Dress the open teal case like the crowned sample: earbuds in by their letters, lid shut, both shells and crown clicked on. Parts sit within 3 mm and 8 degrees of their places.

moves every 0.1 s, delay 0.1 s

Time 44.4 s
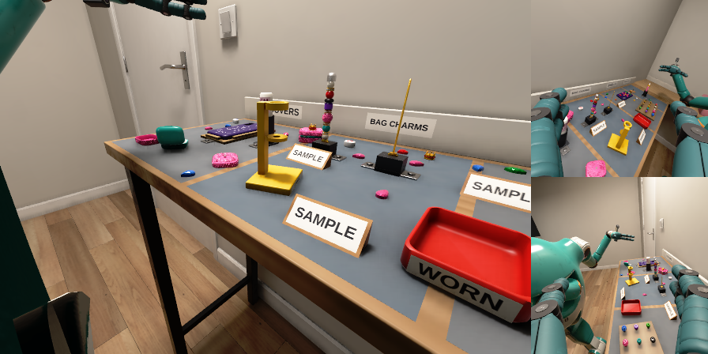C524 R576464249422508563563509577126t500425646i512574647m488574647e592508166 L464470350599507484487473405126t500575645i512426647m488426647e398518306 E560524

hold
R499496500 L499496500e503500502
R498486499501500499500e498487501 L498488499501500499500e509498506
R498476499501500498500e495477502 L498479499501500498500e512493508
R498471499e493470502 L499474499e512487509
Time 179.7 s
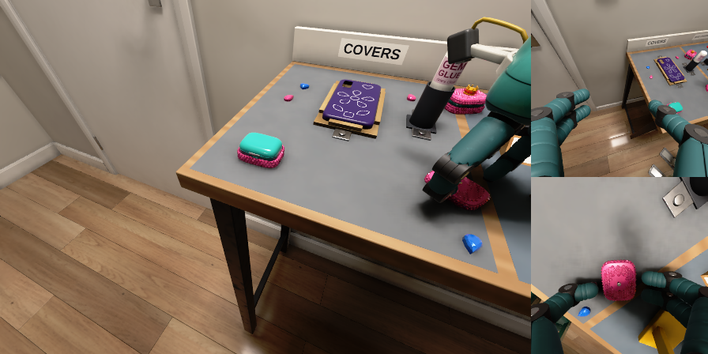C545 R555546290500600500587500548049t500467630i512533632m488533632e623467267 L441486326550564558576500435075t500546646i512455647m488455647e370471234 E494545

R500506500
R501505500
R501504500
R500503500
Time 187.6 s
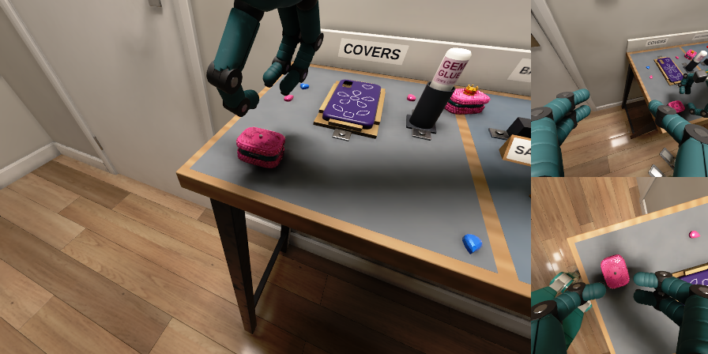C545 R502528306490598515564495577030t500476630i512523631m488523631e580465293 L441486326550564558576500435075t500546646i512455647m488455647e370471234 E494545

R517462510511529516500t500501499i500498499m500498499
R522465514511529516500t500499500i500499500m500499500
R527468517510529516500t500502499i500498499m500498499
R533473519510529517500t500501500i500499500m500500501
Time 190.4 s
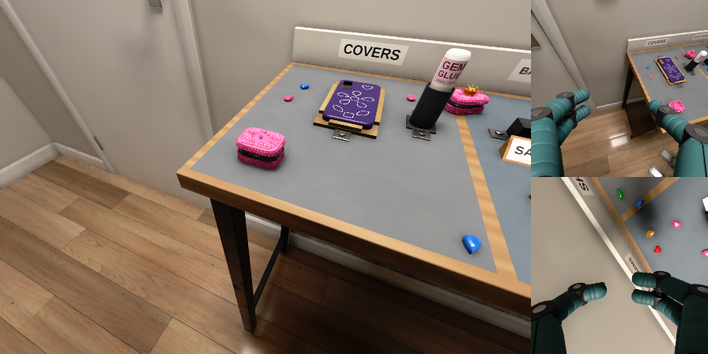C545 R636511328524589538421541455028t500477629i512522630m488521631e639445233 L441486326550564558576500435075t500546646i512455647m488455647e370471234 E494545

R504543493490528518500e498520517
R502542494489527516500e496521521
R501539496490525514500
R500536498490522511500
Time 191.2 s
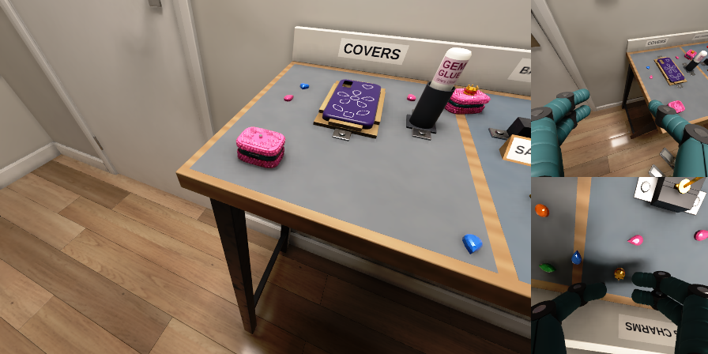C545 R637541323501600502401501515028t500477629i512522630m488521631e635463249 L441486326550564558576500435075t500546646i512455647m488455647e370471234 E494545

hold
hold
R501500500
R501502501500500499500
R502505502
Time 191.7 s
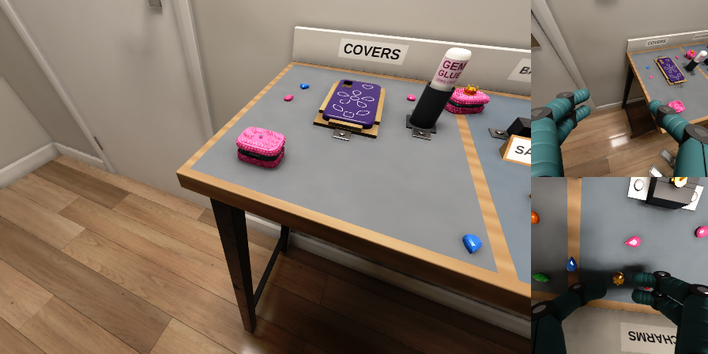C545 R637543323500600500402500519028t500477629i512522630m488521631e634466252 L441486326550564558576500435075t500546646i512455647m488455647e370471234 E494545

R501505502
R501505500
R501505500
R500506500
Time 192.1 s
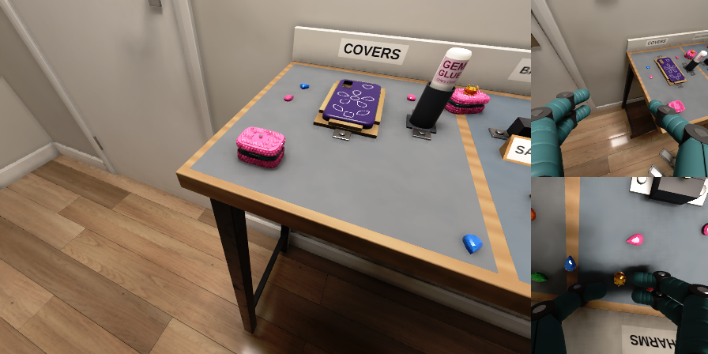C545 R638545324500600500402500519028t500477629i512522630m488521631e633467252 L441486326550564558576500435075t500546646i512455647m488455647e370471234 E494545

R500506500
R500506500
R500506500
R500505500
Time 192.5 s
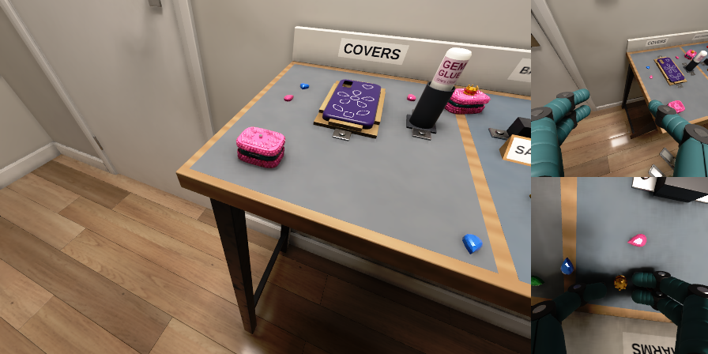C545 R638547324500600500402500519028t500477629i512522630m488521631e633468253 L441486326550564558576500435075t500546646i512455647m488455647e370471234 E494545

R500504500
R500504500
hold
hold
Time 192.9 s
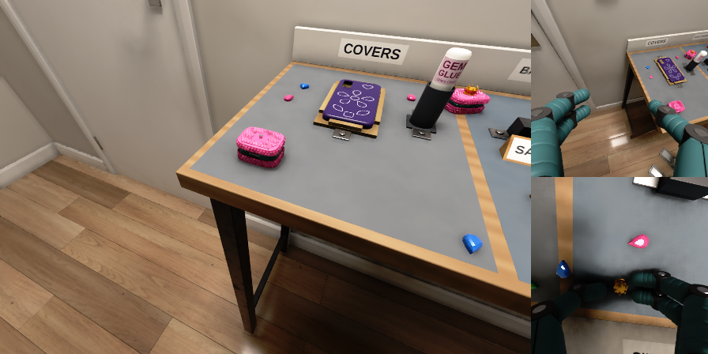C545 R638549324500600500402500519028t500477629i512522630m488521631e633469253 L441486326550564558576500435075t500546646i512455647m488455647e370471234 E494545

hold
Rt500504501i500496501m500496500
Rt500505501m500495500
Rt500505500i500495500m500495500
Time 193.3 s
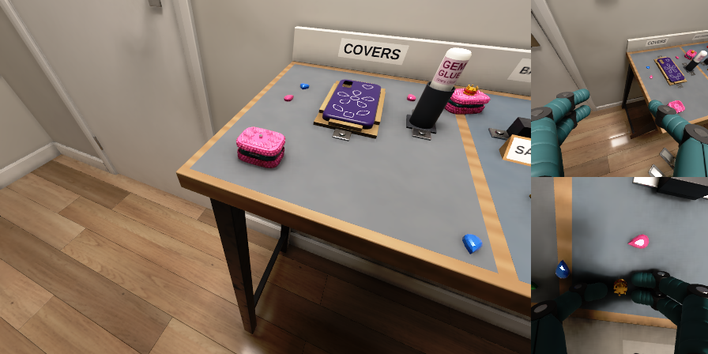C545 R638549324500600500402500519024t500479630i512520631m488520631e633469253 L440486326550564558576500435075t500546646i512455647m488455647e370471234 E494545

Rt500504500i500495500m500495500
Ri500495500m500495500
Rt500503500i500495500m500495500
Rt500503500i500495500m500495500
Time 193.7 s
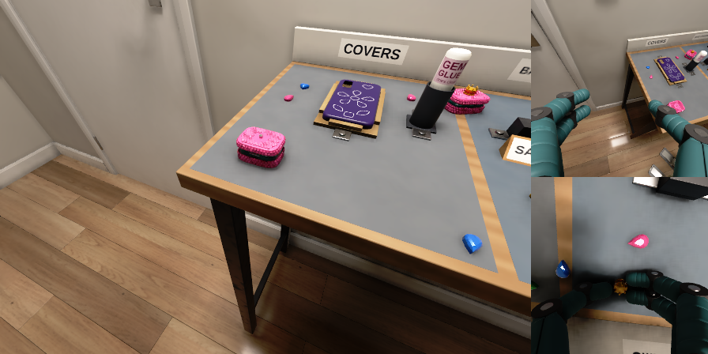C545 R638549324500600500402500519014t500483630i512514631m488514630e633469253 L441486326550564558576500435075t500546646i512455647m488455647e370471234 E494545

R500502500500500499500t500504500i500495500m500496501
Rt500504500i500495500m500496501
Rt500500499i500499499m500496500
Ri500500499m500495500
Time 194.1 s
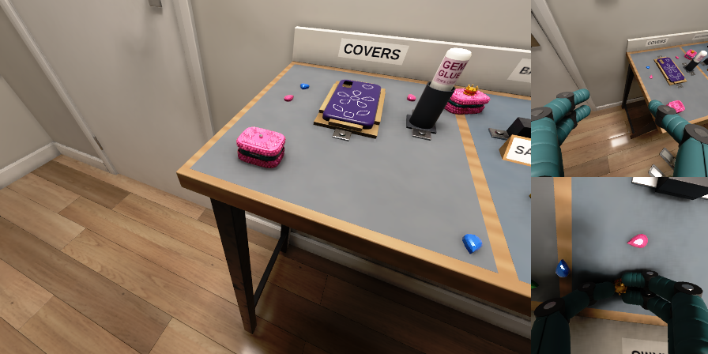C545 R638549324500600501402500519007t500486631i512510632m488509631e633469253 L440486326550564558576500435075t500546646i512455647m488455647e370471234 E494545

Rt500502498i500498498m500499499
Rt500505498i500496499m500499499
Ri500496499
hold
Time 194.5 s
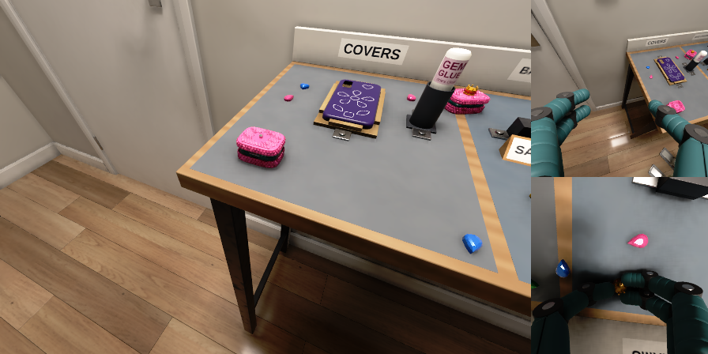C545 R638549324500600501402500519006t500486630i512510631m488508630e633469253 L441486326550564558576500435075t500546646i512455647m488455647e370471234 E494545

Ri500496498
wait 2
R500492499502500500500
R500480499505500500500
R499467500511500500500
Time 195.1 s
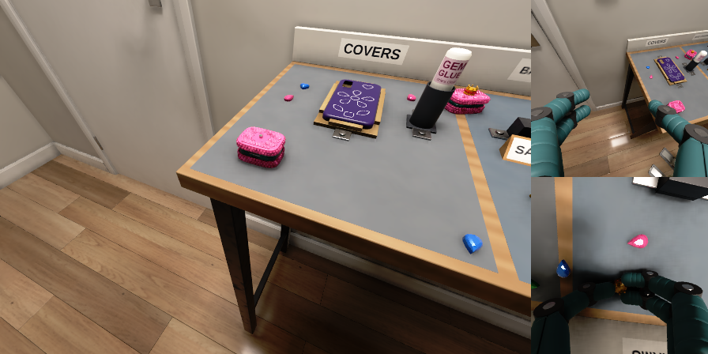C545 R638548324500600501402500519006t500487630i512510631m488508630e634468252 L441486326550564558576499435075t500546646i512455647m488455647e370471234 E494545

R495461500517500501500
R488455500523500502500
R479452502526500503500
R468454504526499505500
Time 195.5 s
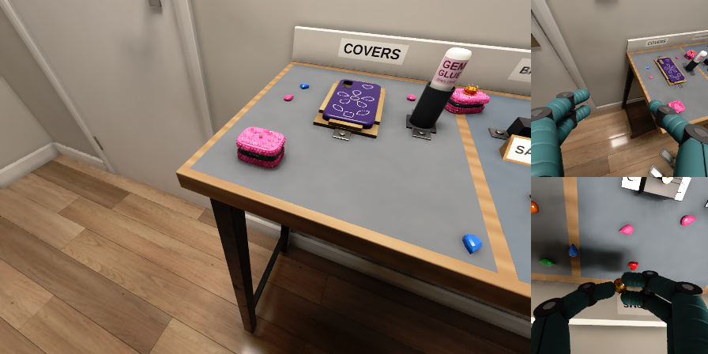C545 R635532324499597525402495518006t500487630i512510631m488508630e639455238 L441486326550564558576500435075t500546646i512455647m488455647e370471234 E494545

R458461505526499507500
R452470507523498509500t500503499i500495497
R447476508520497511500
R444482508517495511500
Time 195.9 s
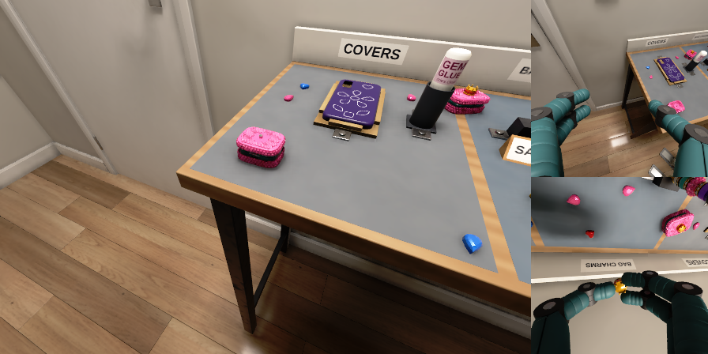C545 R618515327491581558403480513006t500487630i512510631m488508630e638439226 L440486326550564558576500435075t500546646i512455647m488455647e370471234 E494545

R444486507513492510500
R442490505510489507500
R441493504508486504500
R441495501506485501500
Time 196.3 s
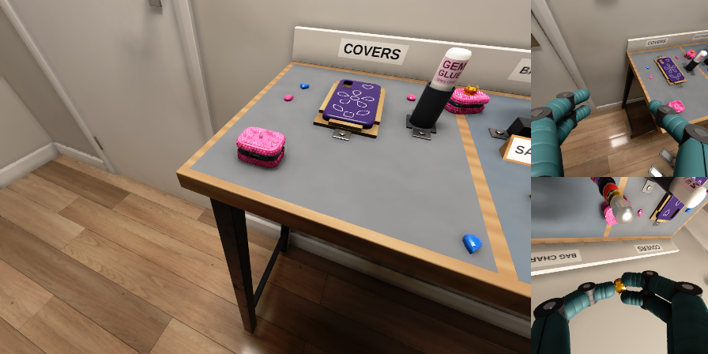C545 R593508330473565571406465496006t500487630i512510631m488508630e639440227 L441486326550564558576500435075t500546646i512455647m488455647e370471234 E494545

R442497498503485500500
R442499495500485499500e498523525 Le500499500
R441501493498485498500e495522529
R440502490496485497500e491525534
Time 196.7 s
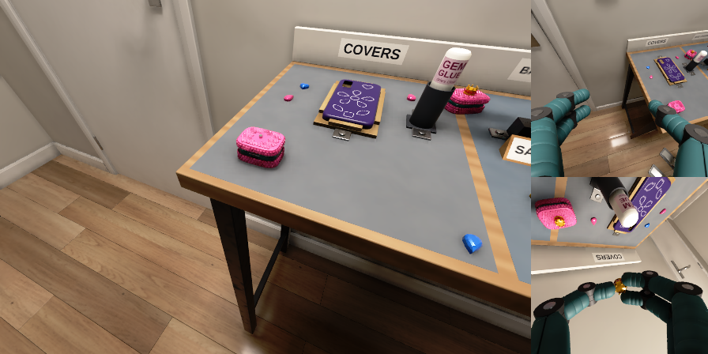C545 R568506330457561567410465474006t500487630i512510631m488508630e639450236 L441486326550564558576500435075t500546646i512455647m488455647e370471234 E494545

R441503487494485495500e487526538
R441507484491485492500e480524545
R442504482491484490500e473519548
R443506481490484487500e464515552
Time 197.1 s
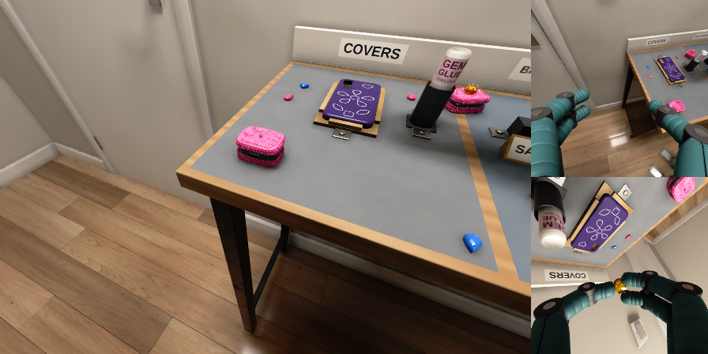C545 R542507324449569551415469457006t500487630i512510631m488508630e633461253 L441486326550565558576499435075t500546646i512455647m488455647e370471234 E494545

R443511480488484484500e453512556
R443513481488484481500e441506557
R444518481488484479500e430502554
R448522483489484477500
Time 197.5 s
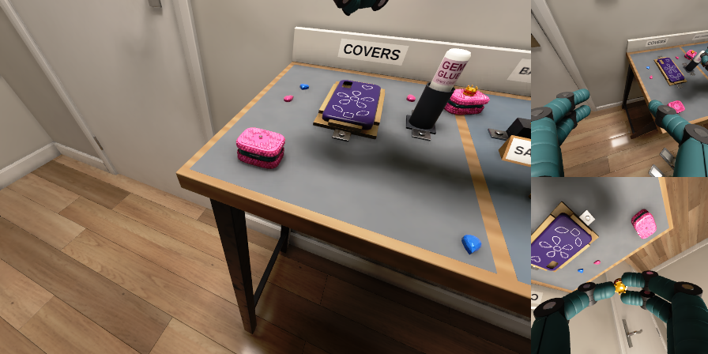C545 R518512316457586527422480442006t500487630i512510631m488508630e613466276 L441486326550564558576500435075t500546646i512455647m488455647e370471234 E494545

R454525486490485477500
R465528490492487479500
R476528494494489483500
R487525497495491487500
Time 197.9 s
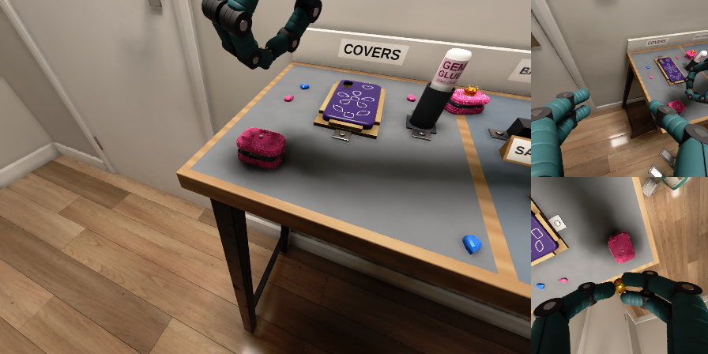C545 R500523309485599506432494427006t500487630i512510631m488508630e582467292 L440486326550565558576500435075t500546646i512455647m488455647e370471234 E494545

R493522498496494490500
R497513500498497494500
hold
hold
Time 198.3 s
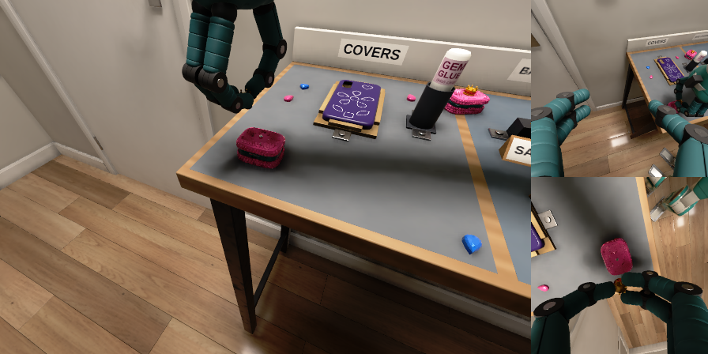C545 R496532308500600499439500421006t500487630i512510631m488508630e569469294 L440486326550564558576500435075t500546646i512455647m488455647e370471234 E494545

hold
R504503498
R507506496
R510508495
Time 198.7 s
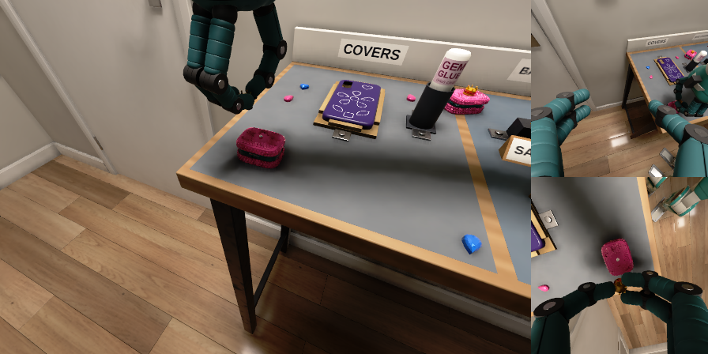C545 R497532308500600500439500421006t500487630i512510631m488508630e569469294 L440486326550564558576500435075t500546646i512455647m488455647e370471234 E494545

R510510494
R506512496501499500500
R503513499
R501511500500500500500
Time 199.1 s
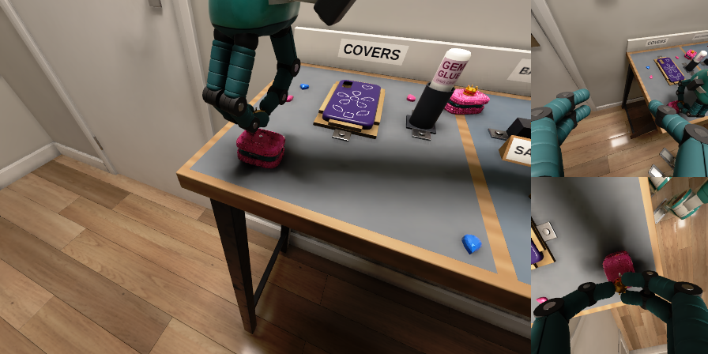C545 R500536306500600500439500421006t500487630i512510631m488508630e573471293 L441486326550564558576500435075t500546646i512455647m488455647e370471234 E494545

R500508500
hold
Rt500502499i500494496m500499500
hold
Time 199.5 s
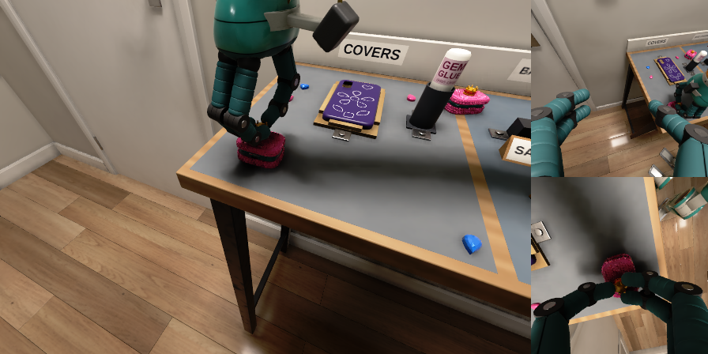C545 R501540306500600500439500421006t500487630i512510631m488508630e573473293 L441486326550564558576500435075t500546646i512455647m488455647e370471234 E494545

hold
R500501500
R500504500
R500506500
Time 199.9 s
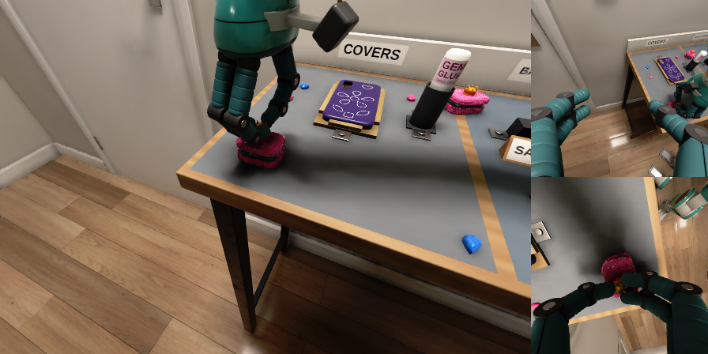C545 R501540306500600500439500421006t500486630i512510631m488508630e573473293 L441486326550564558576500435075t500546646i512455647m488455647e370471234 E494545

R500505500
R500503500
hold
hold
